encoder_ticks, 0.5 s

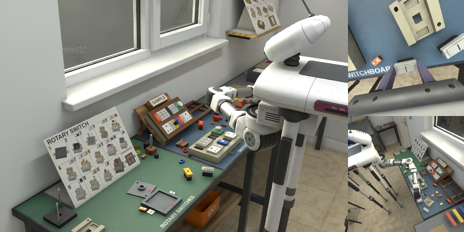R joints 32 94 99 82 85 81 69, 419 -561 40, 0 0 -100, -4 -100 0, 54. Torso joints 664. Base. Camera -72 1303 971, 43 -80 -42, -88 -48 3
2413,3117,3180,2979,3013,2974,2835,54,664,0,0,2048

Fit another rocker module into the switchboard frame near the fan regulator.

2402,3153,3151,2989,2983,3007,2826,44,664,0,0,2048
